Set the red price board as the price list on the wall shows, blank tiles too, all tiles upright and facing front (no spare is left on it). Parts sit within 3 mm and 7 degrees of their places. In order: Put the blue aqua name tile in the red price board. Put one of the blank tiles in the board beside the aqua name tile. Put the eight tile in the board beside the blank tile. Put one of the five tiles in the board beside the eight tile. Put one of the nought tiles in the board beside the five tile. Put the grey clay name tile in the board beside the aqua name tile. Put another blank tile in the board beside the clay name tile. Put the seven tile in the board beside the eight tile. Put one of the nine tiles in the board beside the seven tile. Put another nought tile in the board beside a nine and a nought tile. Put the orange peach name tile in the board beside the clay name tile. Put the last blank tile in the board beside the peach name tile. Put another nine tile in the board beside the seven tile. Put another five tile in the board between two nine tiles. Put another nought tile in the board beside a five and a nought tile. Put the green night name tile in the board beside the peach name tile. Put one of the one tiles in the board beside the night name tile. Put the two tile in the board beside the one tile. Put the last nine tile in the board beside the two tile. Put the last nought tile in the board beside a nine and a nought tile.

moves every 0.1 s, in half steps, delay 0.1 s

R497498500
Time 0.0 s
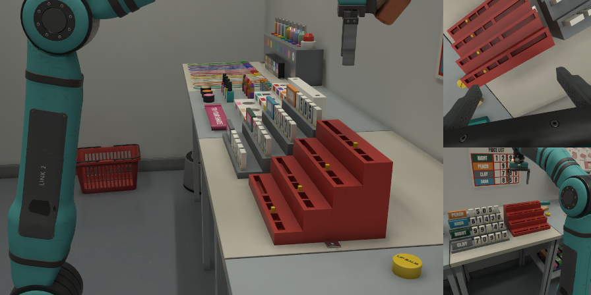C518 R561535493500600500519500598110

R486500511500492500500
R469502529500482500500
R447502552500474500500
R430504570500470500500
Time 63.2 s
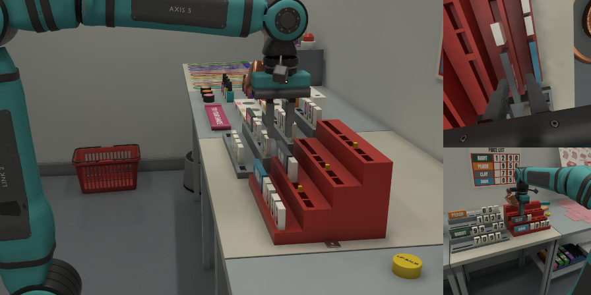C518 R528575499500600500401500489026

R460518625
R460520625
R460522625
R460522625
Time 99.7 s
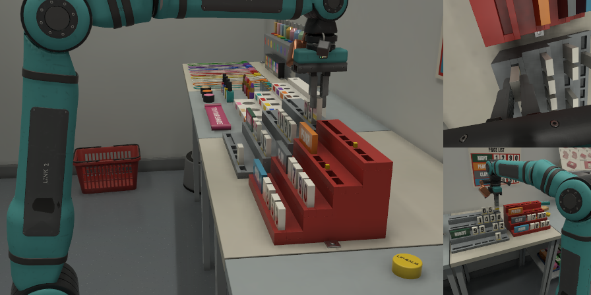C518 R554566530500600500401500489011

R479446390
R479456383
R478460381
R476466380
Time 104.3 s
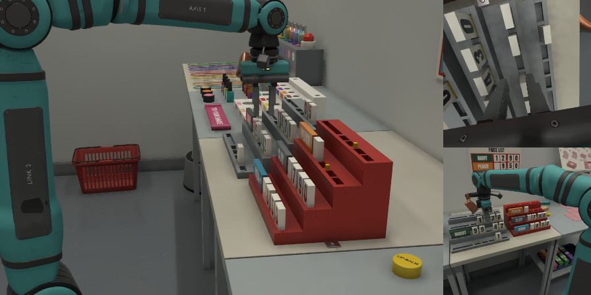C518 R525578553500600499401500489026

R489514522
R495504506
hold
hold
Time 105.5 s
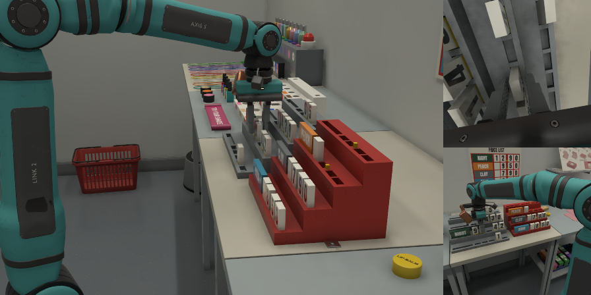C518 R523591559500600500401500489026

hold
hold
hold
R498494499
R498472499
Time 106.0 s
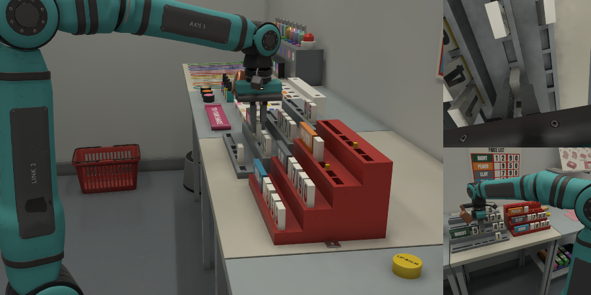C518 R522591559500600500401500489011

R500446497
R501420486
R507406469
R514410442
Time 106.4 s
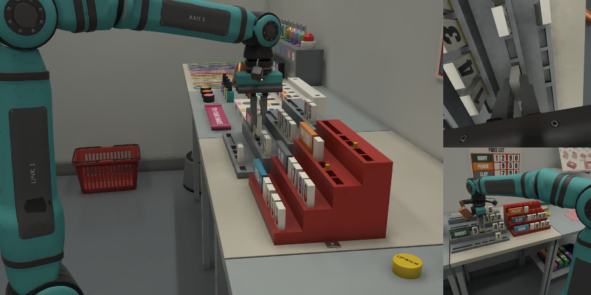C518 R523583558500600500401500489011

R523424415
R526442395
R529454385
R529462382
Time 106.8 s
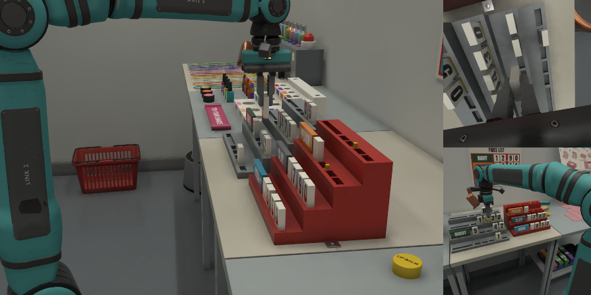C518 R527569546500600501401500489011

R530468380
R532472379
R532472379
R532472379
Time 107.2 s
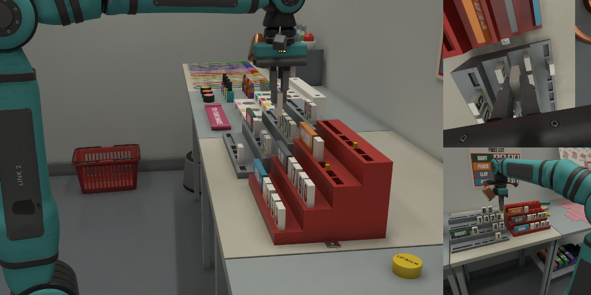C518 R533563525500600501401500489011

R532472379
R533474380
R533474380
R533474380
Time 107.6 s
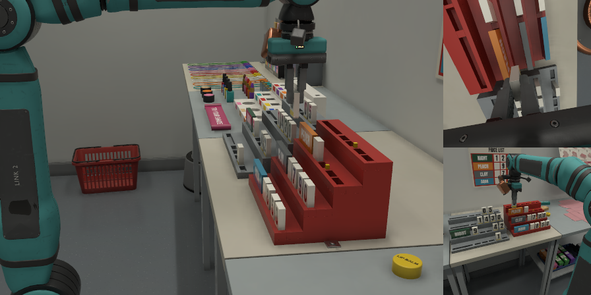C518 R539559504500600501401500489011

R532476379
R531492383497500500500
R527516393
R519552426
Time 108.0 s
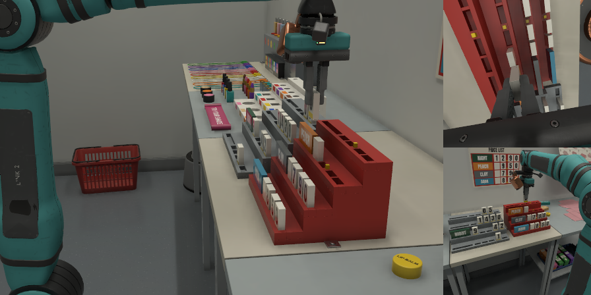C518 R545555483500600501401500489011

R510578459
R501582486
R498566499
R497538500
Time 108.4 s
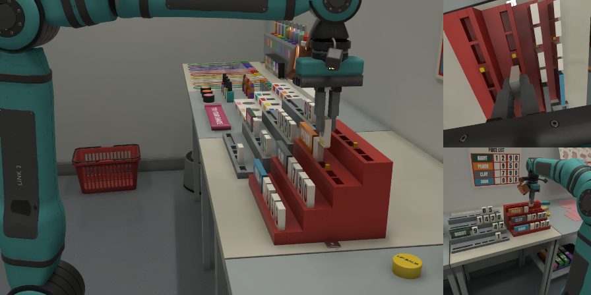C518 R548566473500600500401500489011

R497516500
hold
hold
R500510500
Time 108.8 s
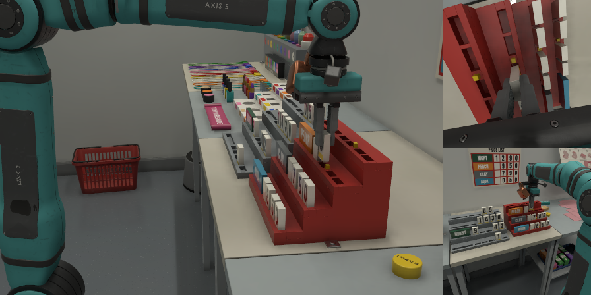C518 R548571473500600500401500489011

R499524502
R497532500
R497528500
R498516499
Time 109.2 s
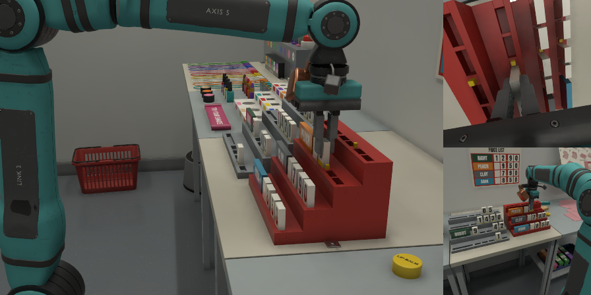C518 R548576473500600500401500489011

hold
hold
R497498500
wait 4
R499498502
hold
hold
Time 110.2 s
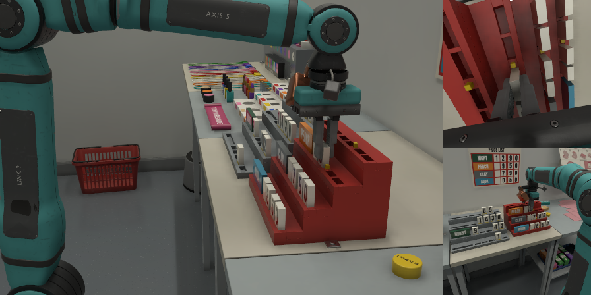C518 R548578473500600500401500489011

hold
R497498500500500500515
hold
hold
hold
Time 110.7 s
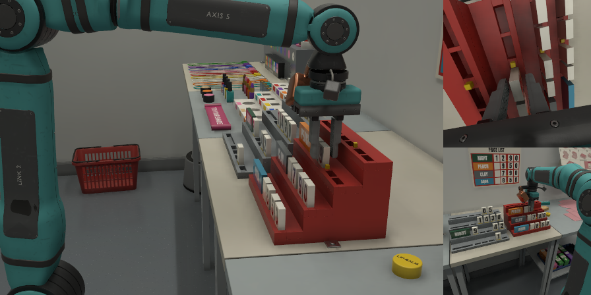C518 R548578473500600500401500489026

R498494499
R498472499
R499446504
R500428528
R504428558
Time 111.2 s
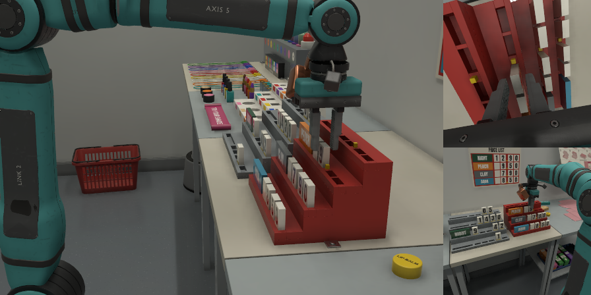C518 R548572473500600500401500489026

R507448593
R509470616
R509488628
R511494633
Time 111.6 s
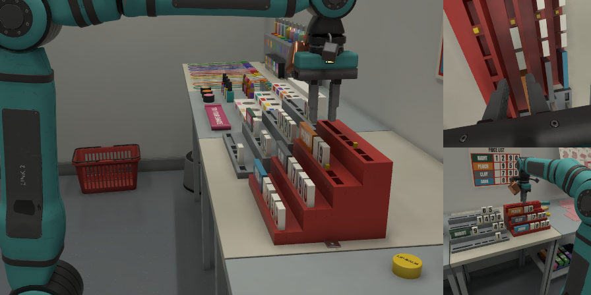C518 R549564490500600499401500489026

R511496633
R511496633
R511498633
R511498633
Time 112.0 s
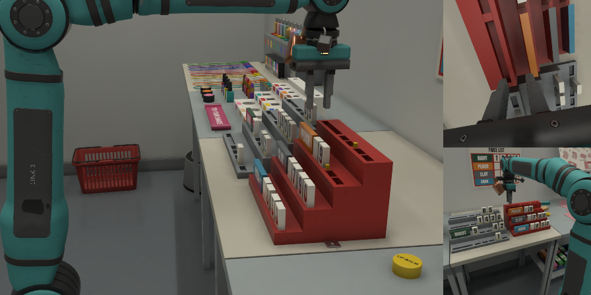C518 R551563514500600499401500489026

R510502627
R509504616
R508510592
R505512566
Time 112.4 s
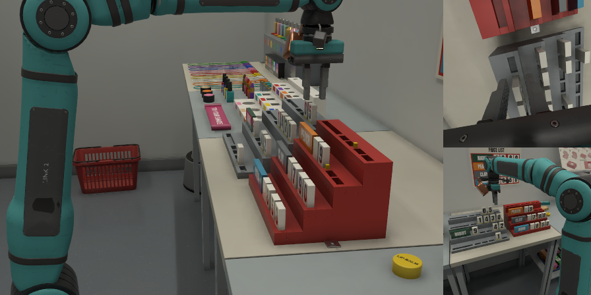C518 R553564536500600499401500489026

R501510537
hold
hold
hold
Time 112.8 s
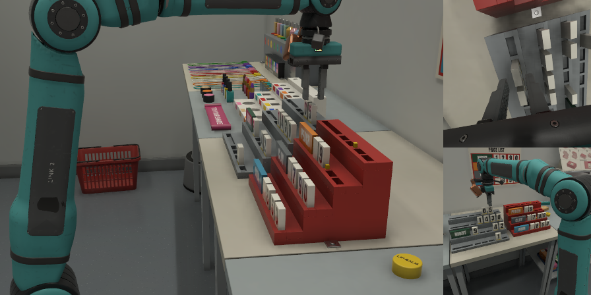C518 R554566543500600499401500489026

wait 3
R497496497
hold
hold
R498522499
R498546499
R497552497
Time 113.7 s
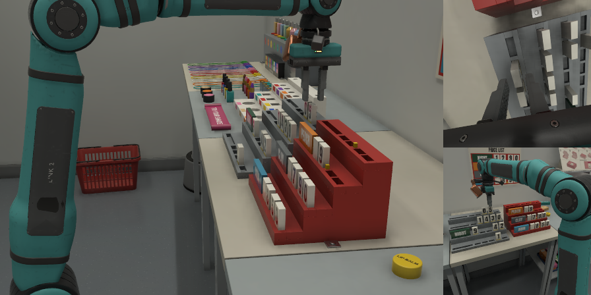C518 R554568542500600500401500489026

R497538497
R497518497
hold
hold
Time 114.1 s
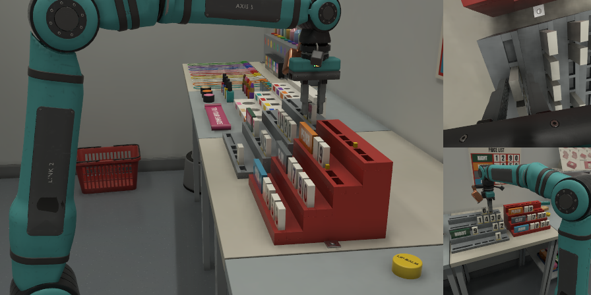C518 R554575542500600500401500489026

R498496499500500500474
hold
hold
hold
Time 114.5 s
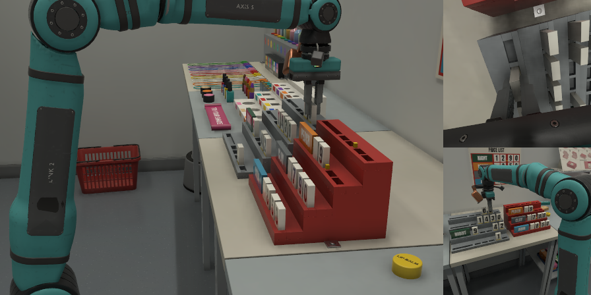C518 R554575542500600500401500489011

R497492497
R497472497
R498448493
R495436465
R493436430
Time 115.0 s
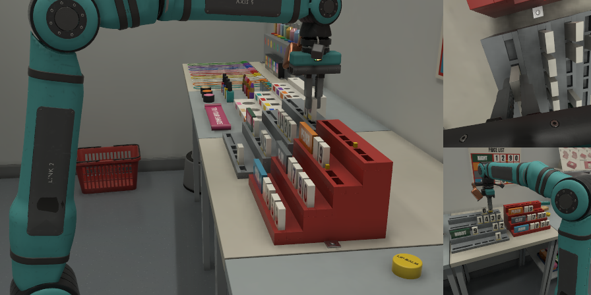C518 R554569542500600500401500489011

R491450397
R489464380
R490476373
R490478370
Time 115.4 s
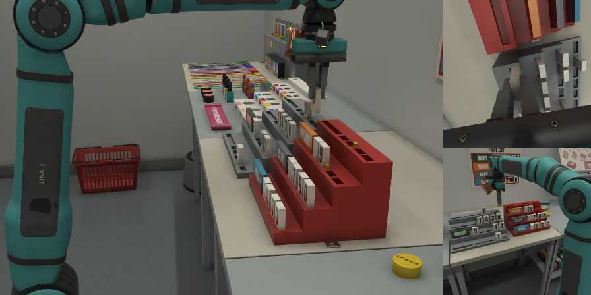C518 R553561524500600500401500489011

R490480370
R490478370
R490480370
R490480370
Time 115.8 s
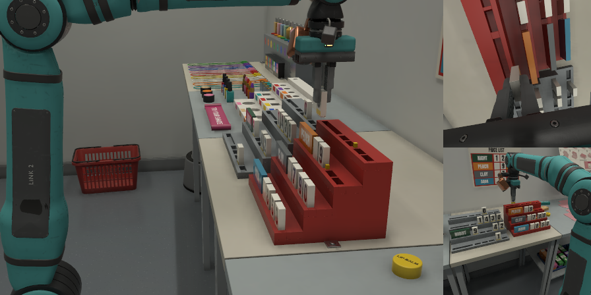C518 R551558501500600500401500489011

R488482369
R490488370
R490502370
R492520377
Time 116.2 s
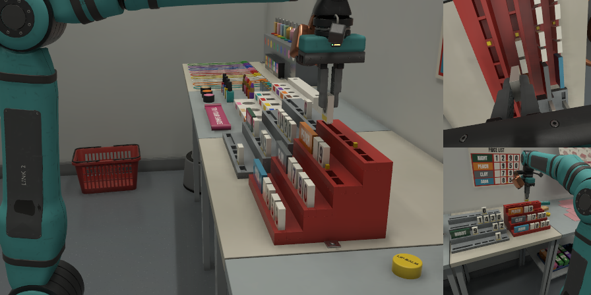C518 R550555478500600500401500489011

R491548403
R493570435
R495578468
R497566487
